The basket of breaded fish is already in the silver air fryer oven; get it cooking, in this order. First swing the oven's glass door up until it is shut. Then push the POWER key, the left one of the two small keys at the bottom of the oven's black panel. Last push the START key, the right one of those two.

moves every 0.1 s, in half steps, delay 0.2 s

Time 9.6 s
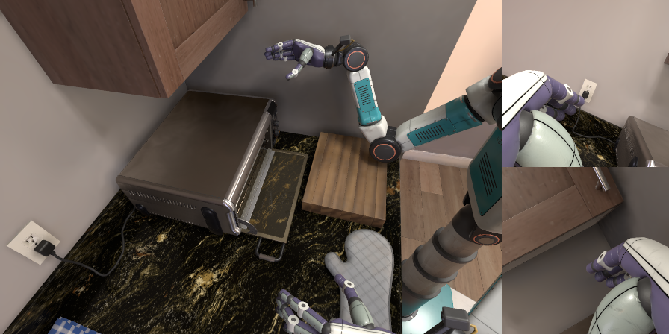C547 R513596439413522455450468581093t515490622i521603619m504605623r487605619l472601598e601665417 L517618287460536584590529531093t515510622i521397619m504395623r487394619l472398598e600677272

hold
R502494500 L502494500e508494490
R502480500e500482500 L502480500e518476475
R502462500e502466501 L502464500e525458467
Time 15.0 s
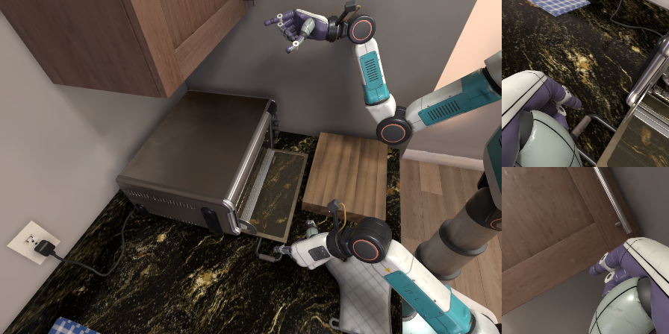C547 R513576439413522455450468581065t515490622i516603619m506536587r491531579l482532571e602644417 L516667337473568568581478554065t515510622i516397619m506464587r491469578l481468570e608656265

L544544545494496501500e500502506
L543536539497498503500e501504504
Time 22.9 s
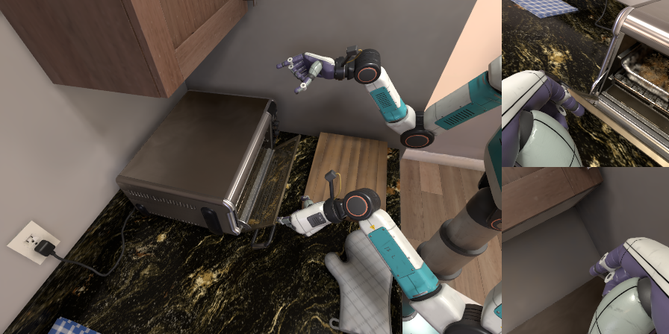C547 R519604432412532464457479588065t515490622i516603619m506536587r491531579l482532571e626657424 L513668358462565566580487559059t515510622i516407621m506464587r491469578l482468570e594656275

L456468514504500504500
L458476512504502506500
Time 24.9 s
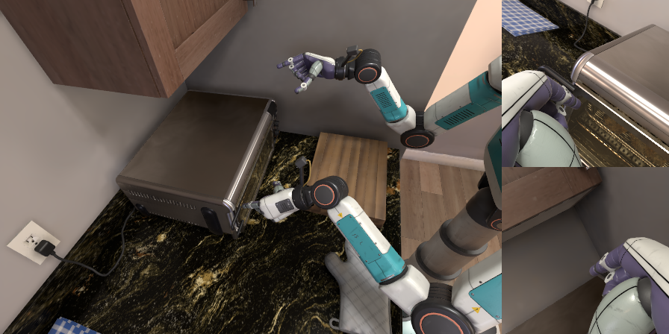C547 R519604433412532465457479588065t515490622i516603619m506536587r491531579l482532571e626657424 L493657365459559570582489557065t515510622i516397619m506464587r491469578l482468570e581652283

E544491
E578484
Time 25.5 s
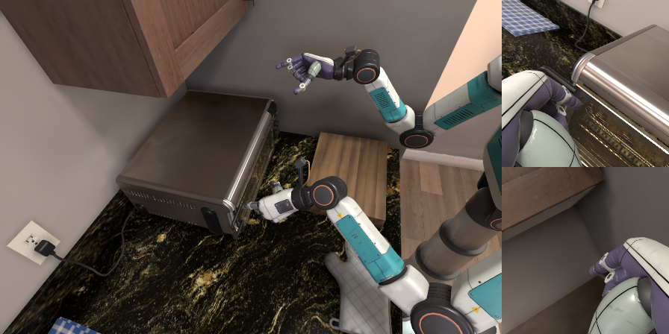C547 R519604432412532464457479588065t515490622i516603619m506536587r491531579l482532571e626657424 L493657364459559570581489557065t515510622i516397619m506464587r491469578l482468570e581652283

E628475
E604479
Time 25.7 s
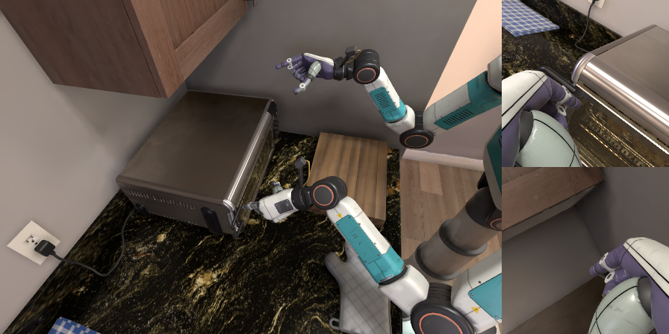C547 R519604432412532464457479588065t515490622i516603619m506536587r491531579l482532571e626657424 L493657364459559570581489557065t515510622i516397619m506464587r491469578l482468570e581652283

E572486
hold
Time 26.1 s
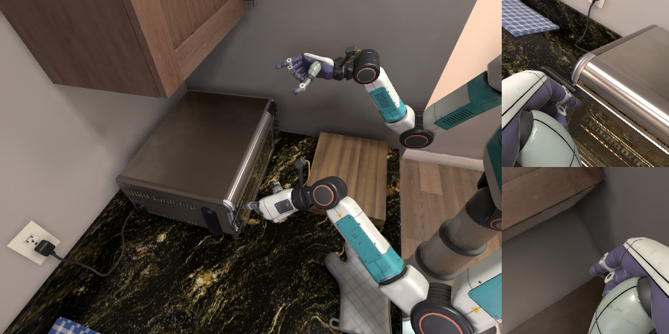C547 R519604432412532464457479588065t515490622i516603619m506536587r491531579l482532571e626657424 L493657364459559570581489557065t515510622i516397619m506464587r491469578l482468570e581652283

hold
hold
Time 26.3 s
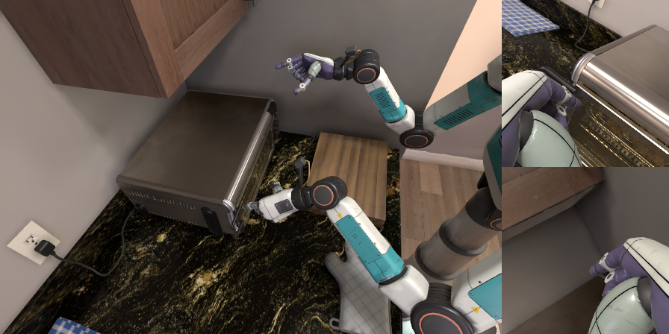C547 R519604432412532464457479588065t515490622i516603619m506536587r491531579l482532571e626657424 L493657364459559570581489557065t515510622i516397619m506464587r491469578l482468570e581652283

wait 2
L519502509500504500500
L539504522501508502500
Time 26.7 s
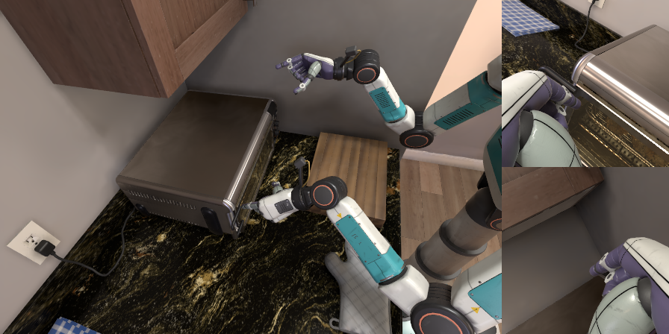C547 R519604432412532464457479588065t515490622i516603619m506536587r491531579l482532571e626657424 L493657364459559570581489557065t515510622i516397619m506464587r491469578l482468570e581652283

L554508535499510503500e518510501
L560512545499512503500e516512506
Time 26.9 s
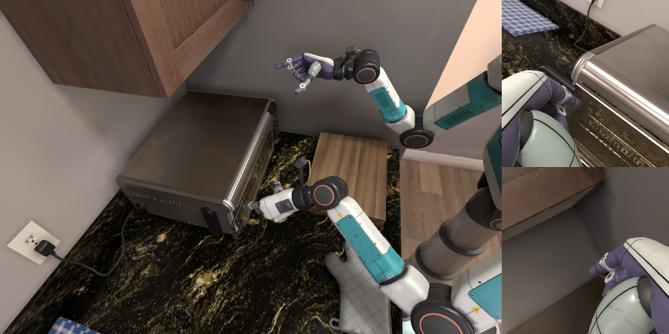C547 R519604432412532464457479588065t515490622i516603619m506536587r491531579l482532571e626657424 L494658365460559570582489556065t515510622i516397619m506464587r491469578l482468570e582652283

L560516563499514503500e516516521
L557518580499516503500e513516538
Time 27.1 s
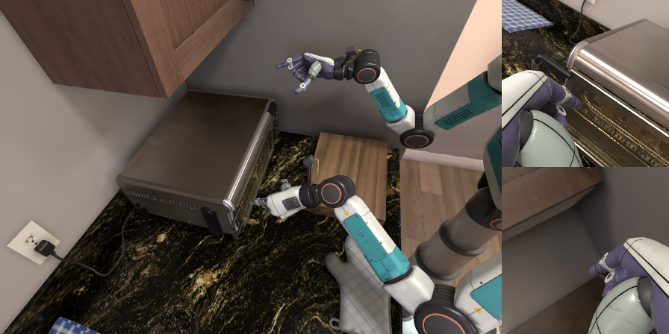C547 R519604432412532464457479588065t515490622i516603619m506536587r491531579l482532571e626657424 L500658369462559572584490553065t515510622i516397619m506464587r491469578l482468570e584654283

L549518587497518503500e508514547
L546520589497518503500e506512550
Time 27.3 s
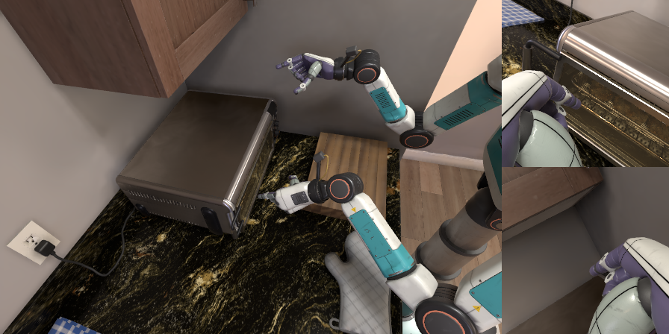C547 R519604432412532464457479588065t515490622i516603619m506536587r491531579l482532571e626657424 L507661376465559573587491549065t515510622i516397619m506464587r491469578l482468570e586656285

L540520592499518503500e502508552
L536520593500518504500e501506555
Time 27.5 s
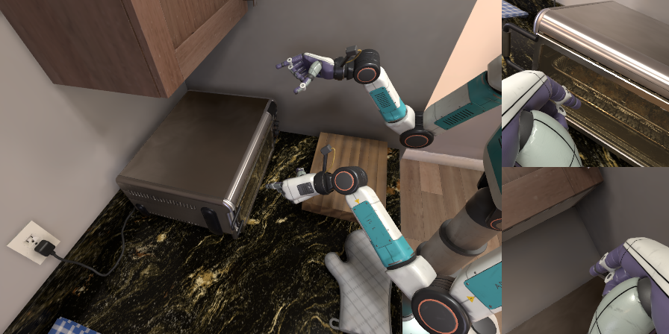C547 R519604432412532464457479588065t515490622i516603619m506536587r491531579l482532571e626657424 L513663386469559575590492543065t515510622i516397619m506464587r491469578l482468570e587657291

L535522594498516505500e501502559
L533522595499516503500e500500562
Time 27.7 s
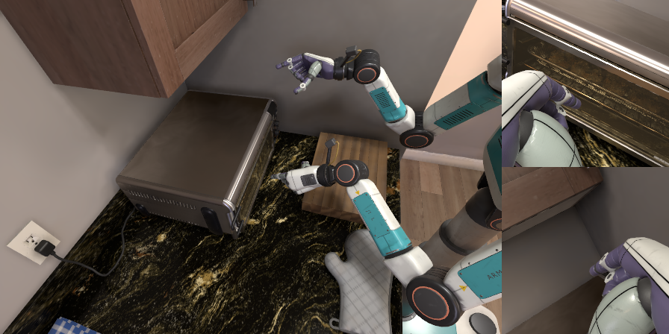C547 R519604432412532464457479588065t515490622i516603619m506536587r491531579l482532571e626657424 L517665396474559576593494536065t515510622i516397619m506464587r491469578l482468570e587658297

L530520594499516503500e498496563
L528520593499516503500e497494565
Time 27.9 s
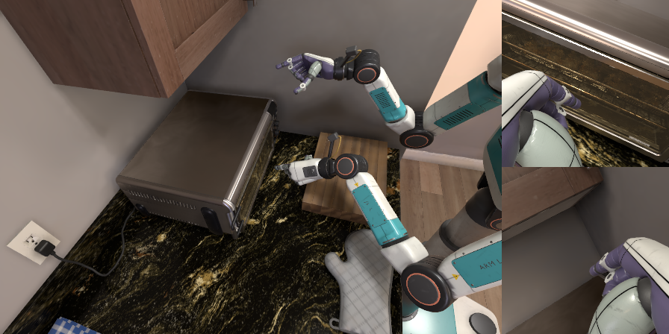C547 R519604432412532464457479588065t515490622i516603619m506536587r491531579l482532571e626657424 L521668407477559578595496531065t515510622i516397619m506464587r491469578l482468570e587658303

L527522596499516503500e498490567
L524522595499516503500e497486570
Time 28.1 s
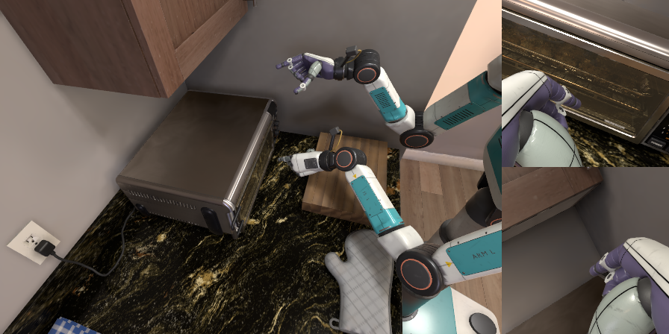C547 R519604432412532464457479588065t515490622i516603619m506536587r491531579l482532571e626657424 L525670418482559579597497525065t515510622i516397619m506464587r491469578l482468570e587658311

L519520584499512503500e492478563
L512518569498510501500e477472550
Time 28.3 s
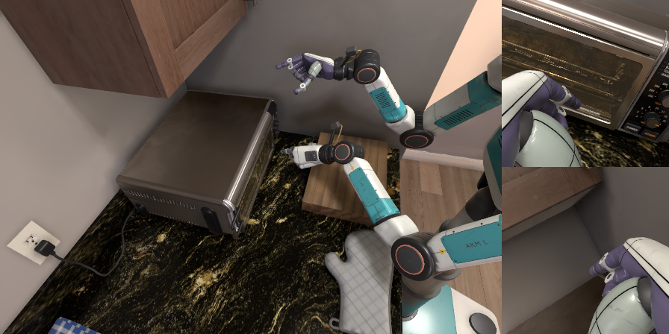C547 R519604432412532464457479588065t515490622i516603619m506536587r491531579l482532571e626657424 L528673428486559579598498518065t515510622i516397619m506464587r491469578l482468570e587657318

L506514552498508501500e468470537
L503510534e472474524
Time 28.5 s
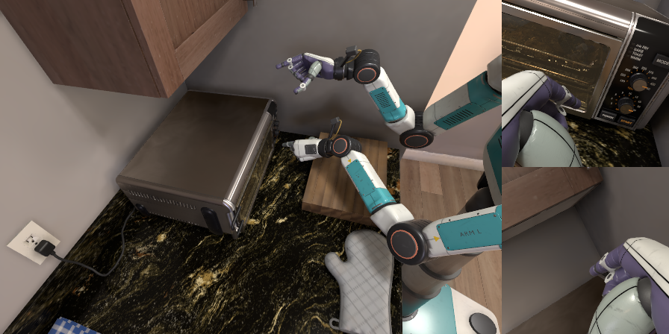C547 R519604432412532464457479588065t515490622i516603619m506536587r491531579l482532571e626657424 L530675438489560580599499514065t515510622i516397619m506464587r491469578l482468570e586655326

L500504520500502500500e480480514
L501502511e487488506
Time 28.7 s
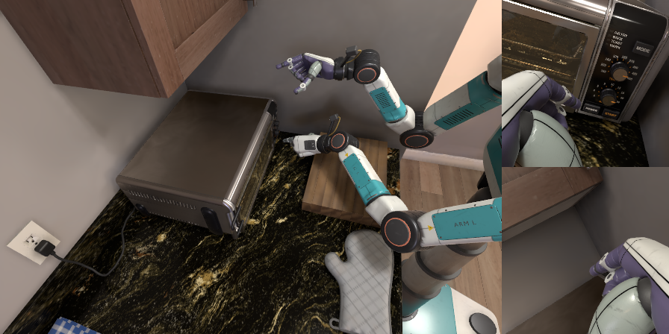C547 R519604432412532464457479588065t515490622i516603619m506536587r491531579l482532571e626657424 L531677445492560579599500510065t515510622i516397619m506464587r491469578l482468570e583651330

Le492494502
hold
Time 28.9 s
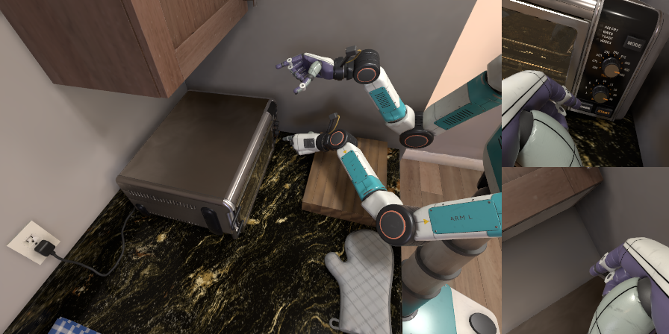C547 R519604432412532464457479588065t515490622i516603619m506536587r491531579l482532571e626657424 L531678447492560580600500510065t515510622i516397619m506464587r491469578l482468570e580649332

hold
hold
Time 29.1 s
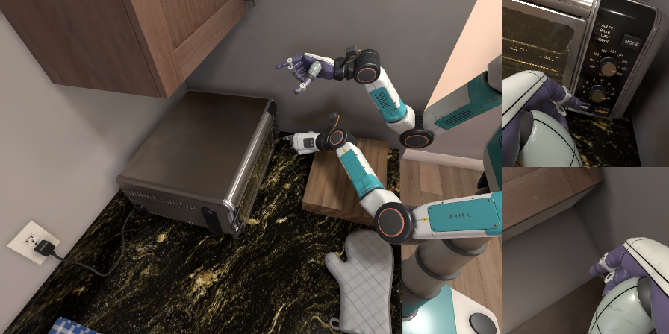C547 R519604432412532464457479588065t515490622i516603619m506536587r491531579l482532571e626657424 L531678448493560580600500509065t515510622i516397619m506464587r491469578l482468570e579648332

L493512508e493490510
L483528516e485480520
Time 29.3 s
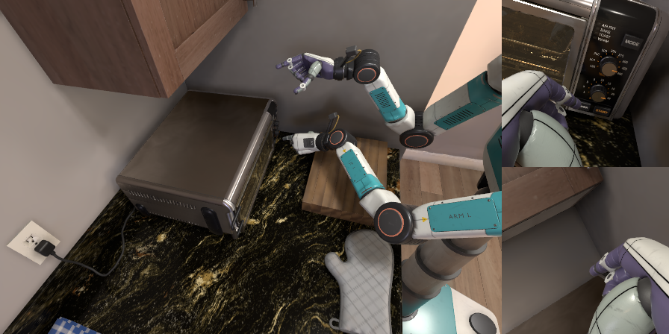C547 R519604432412532464457479588065t515490622i516603619m506536587r491531579l482532571e626657424 L531678448493560580600500509065t515510622i516397619m506464587r491469578l482468570e579648332

L480536518e483476525
L480536514e488476526
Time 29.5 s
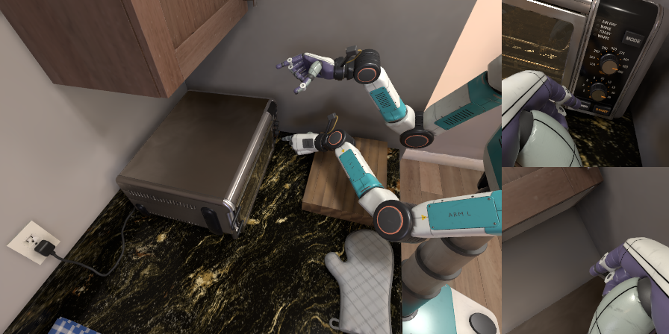C547 R519604432412532464457479588065t515490622i516603619m506536587r491531579l482532571e626657424 L530680449492560580600500509065t515510622i516397619m506464587r491469578l482468570e579648333

L478526510e491478524
L478514510e493480523
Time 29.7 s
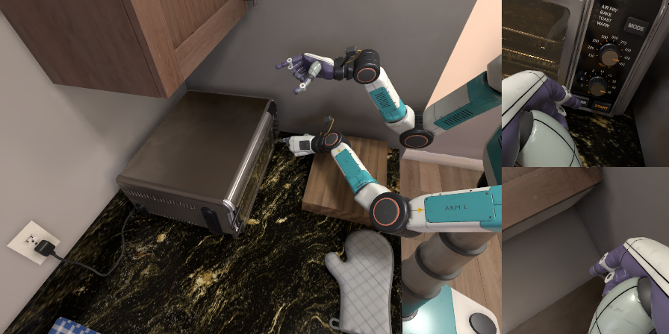C547 R519604432412532464457479588065t515490622i516603619m506536587r491531579l482532571e626657424 L528684451493560580600500509065t515510622i516397619m506464587r491469578l482468570e577645336

L479506507e491482518
L486500504e490484511
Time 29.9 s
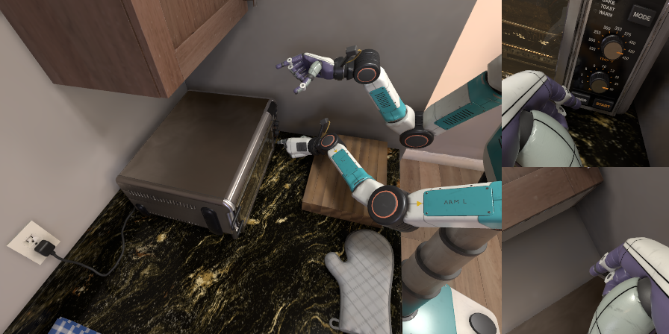C547 R519604432412532464457479588065t515490622i516603619m506536587r491531579l482532571e626657424 L525687452493560580600500509065t515510622i516397619m506464587r491469578l482468570e576642339

L500498500e492492502
L515498500i500496499e494498496
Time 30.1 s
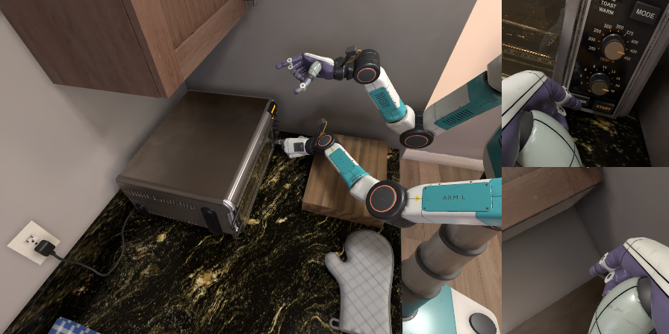C547 R519604432412532464457479588065t515490622i516603619m506536587r491531579l482532571e626657424 L523687453492560580600500509063t515510622i515399619m506464587r491469578l482468570e575640341

L523498511i501496499e497492508
L523500527i500498499e502484528
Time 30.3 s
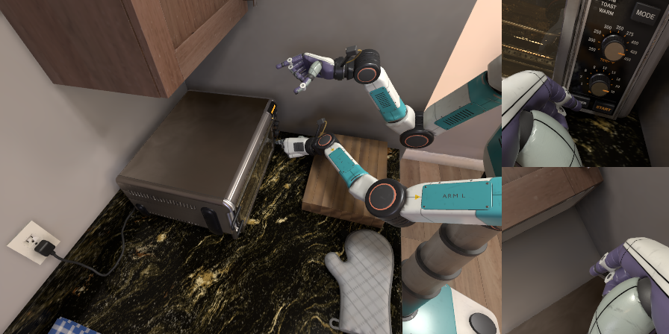C547 R519604432412532464457479588065t515490622i516603619m506536587r491531579l482532571e626657424 L524687453492560580600500510064t515510622i515399619m506464587r491469578l482468570e574639341

L518500534e504478538
L509500529i500501500
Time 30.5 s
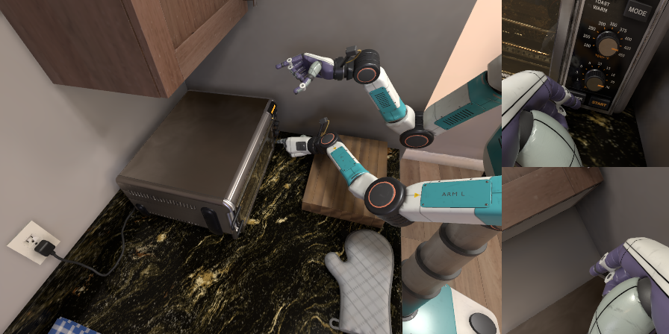C547 R519604432412532464457479588065t515490622i516603619m506536587r491531579l482532571e626657424 L526687455492560580600500509065t515510622i516396618m506464587r491469578l482468570e574639342

L503496516i500501500
L502498504
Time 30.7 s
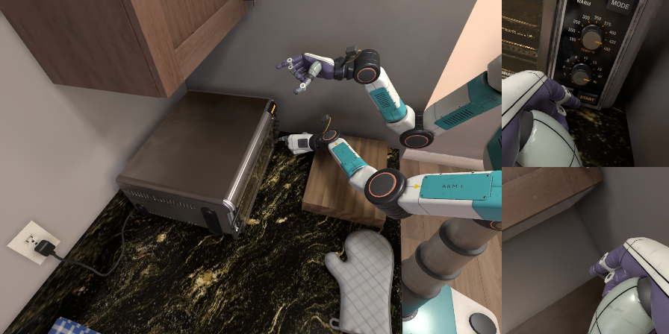C547 R519604432412532464457479588065t515490622i516603619m506536587r491531579l482532571e626657424 L528687459492560580600500509065t515510622i516396618m506464587r491469578l482468570e574636346

hold
hold
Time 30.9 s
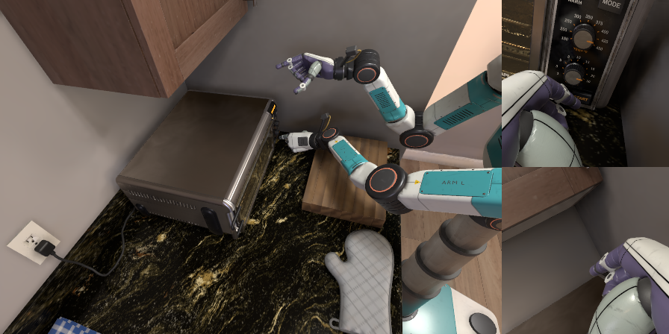C547 R519604432412532464457479588065t515490622i516603619m506536587r491531579l482532571e626657424 L528687460493560580600500509064t515510622i516397618m506464587r491469578l482468570e575635348

L495500504
L491502509
L488500508
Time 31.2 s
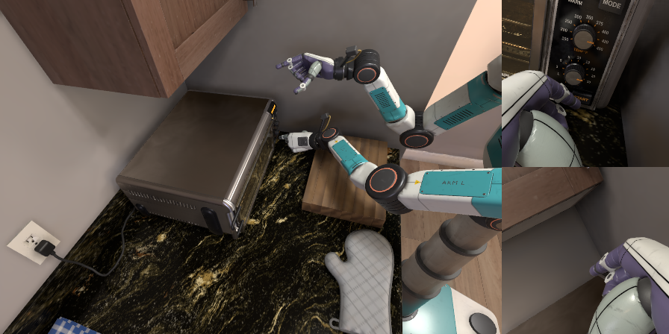C547 R519604432412532464457479588065t515490622i516603619m506536587r491531579l482532571e626657424 L528687460493560580600500509064t515510622i516397618m506464587r491469578l482468570e575635349

L488498503
L503498497
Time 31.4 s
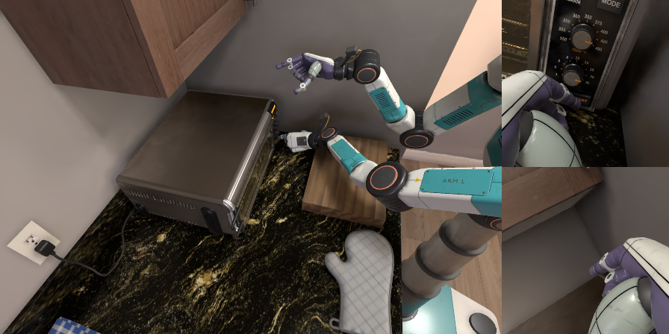C547 R519604432412532464457479588065t515490622i516603619m506536587r491531579l482532571e626657424 L527687461493560580600500509064t515510622i516397618m506464587r491469578l482468570e576634351

L516498492i501497499
L515498493
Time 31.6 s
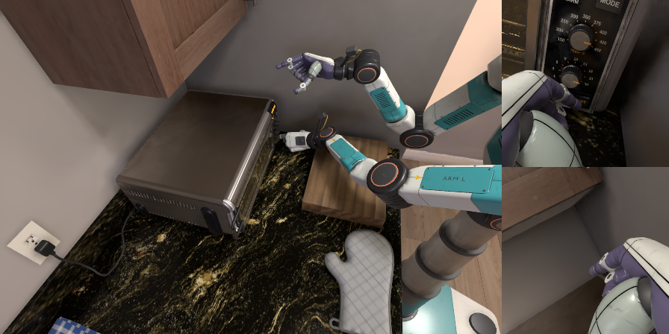C547 R519604432412532464457479588065t515490622i516603619m506536587r491531579l482532571e626657424 L526687461493560579600500509063t515510622i515399619m506464587r491469578l482468570e576634352

Li500499500
hold
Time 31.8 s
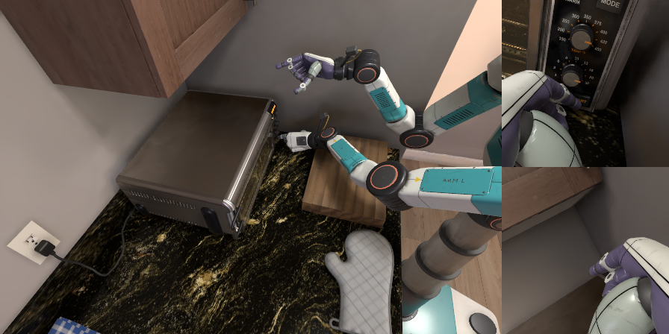C547 R519604432412532464457479588065t515490622i516603619m506536587r491531579l482532571e626657424 L527687461492560579600500510064t515510622i516397618m506464587r491469578l482468570e576635350

hold
L507484486
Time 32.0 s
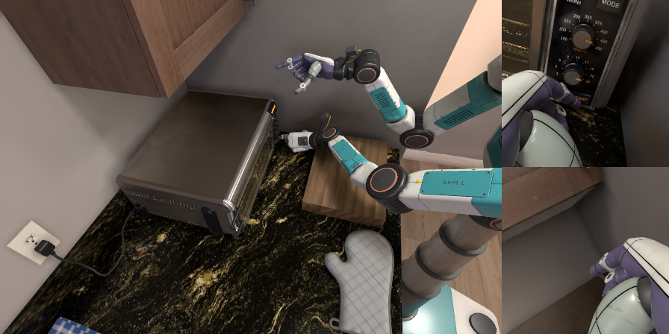C547 R519604432412532464457479588065t515490622i516603619m506536587r491531579l482532571e626657424 L528687460492560580600500509065t515510622i516396618m506464587r491469578l482468570e576635349

L514468469
L518452448e450504426
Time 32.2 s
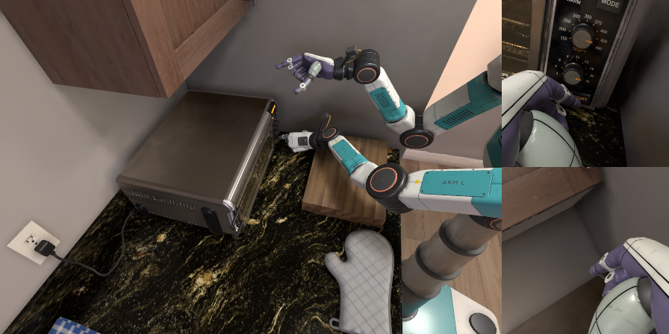C547 R519604432412532464457479588065t515490622i516603619m506536587r491531579l482532571e626657424 L528687460493560579600500509065t515510622i516396618m506464587r491469578l482468570e576635349

L522444433e445496413
L518454434e459498422
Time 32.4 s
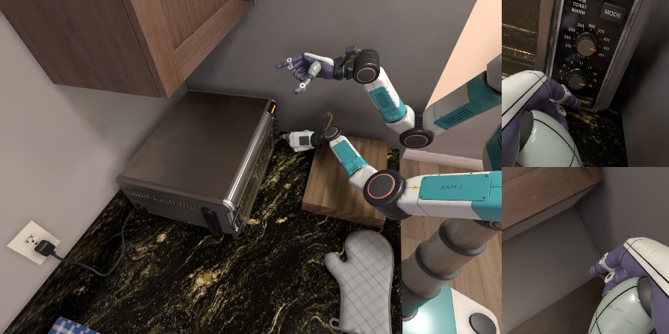C547 R519604433412532464457479588065t515490622i516603619m506536587r491531579l482532571e626657424 L529684457492560579600500510065t515510622i516396618m506464587r491469578l482468570e573637343

L513468448e474500439
L511474453e480500447
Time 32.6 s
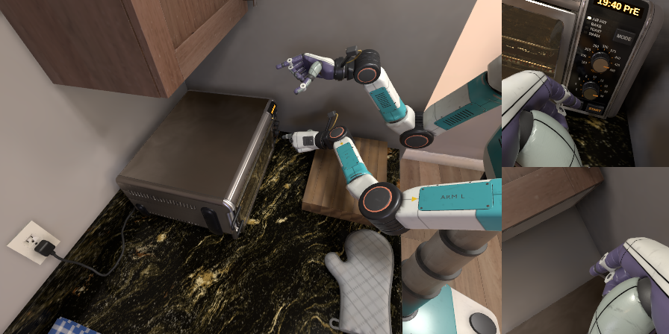C547 R519604432412532464457479588065t515490622i516603619m506536587r491531579l482532571e626657424 L532678449492560579600500510065t515510622i516396618m506464587r491469578l482468570e567637333

R502498499 L510474449e483500444
R501498497 L511472429e482498427
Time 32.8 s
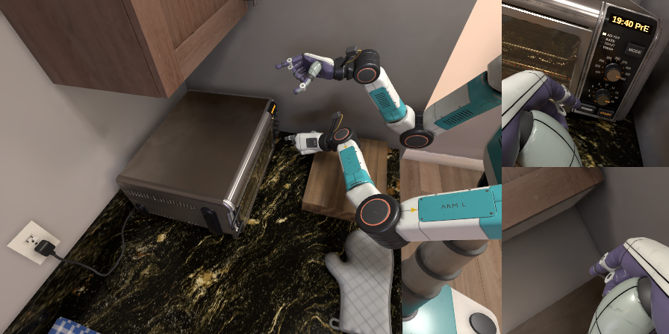C547 R519604432412532464457479588065t515490622i516603619m506536587r491531579l482532571e626657424 L533674443492560579600500510065t515510622i516396618m506464587r491469578l482468570e564637326

L514470410e482496409
L511474409e489494408
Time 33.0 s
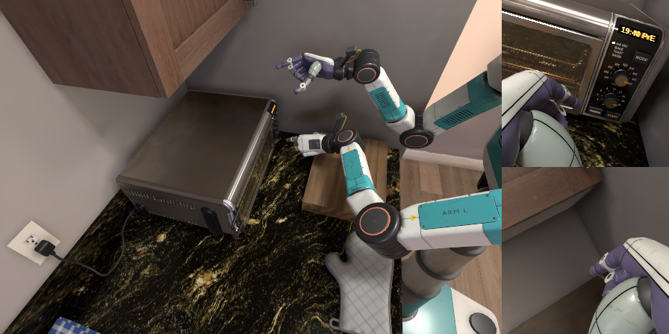C547 R519604433412532464457479588065t515490622i516603619m506536587r491531579l482532571e626657424 L534671438492560579600500510065t515510622i516396618m506464587r491469578l482468570e562637320

L510480421e492492420
L507488444
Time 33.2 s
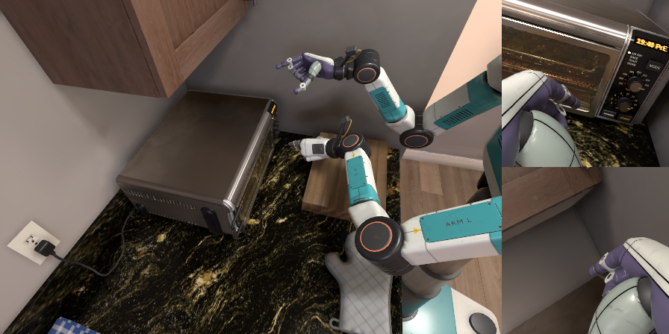C547 R519604432412532464457479588065t515490622i516603619m506536587r491531579l482532571e626657424 L536668428492560579600500510065t515510622i516396618m506464587r491469578l482468570e560636310

L504494465
L501496484
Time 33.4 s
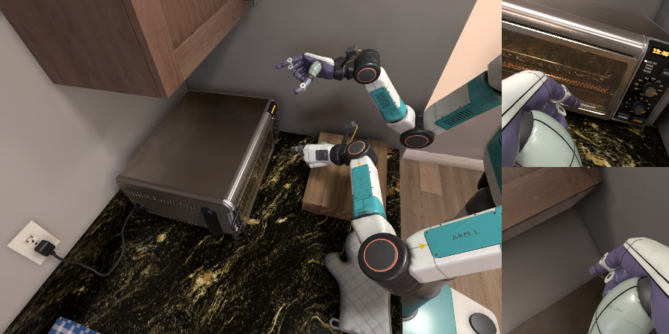C547 R519604432412532464457479588065t515490622i516603619m506536587r491531579l482532571e626657424 L537666419492560579600500510065t515510622i516396618m506464587r491469578l482468570e559636301

L500498496
hold
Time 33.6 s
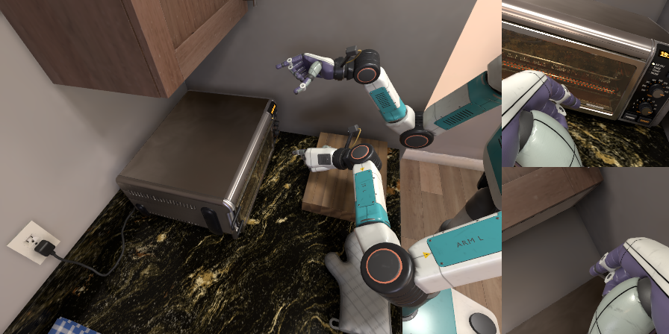C547 R519604432412532464457479588065t515490622i516603619m506536587r491531579l482532571e626657424 L537665414492560579600500509065t515510622i516396618m506464587r491469578l482468570e559635297

hold
hold
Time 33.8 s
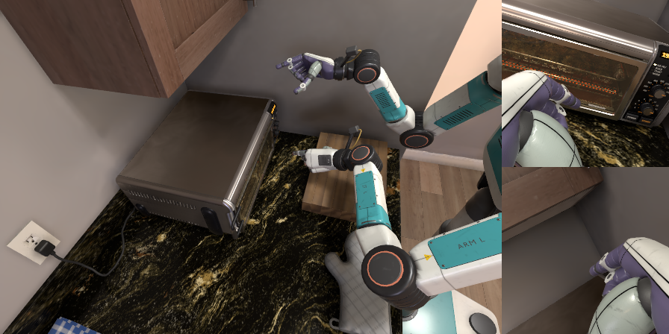C547 R519604432412532464457479588065t515490622i516603619m506536587r491531579l482532571e626657424 L537665414493560580600500509065t515510622i516396618m506464587r491469578l482468570e559635297

hold
hold
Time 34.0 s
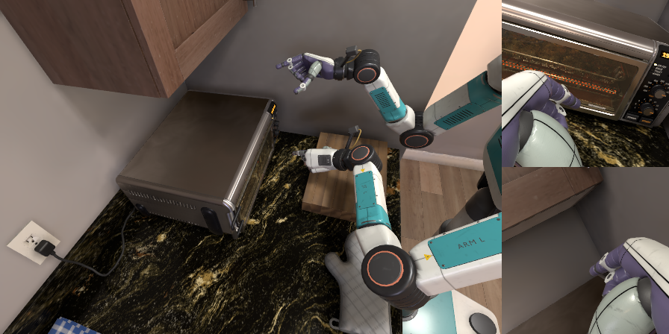C547 R519604432412532464457479588065t515490622i516603619m506536587r491531579l482532571e626657424 L537665414493560579600500509065t515510622i516396618m506464587r491469578l482468570e559635297

hold
hold
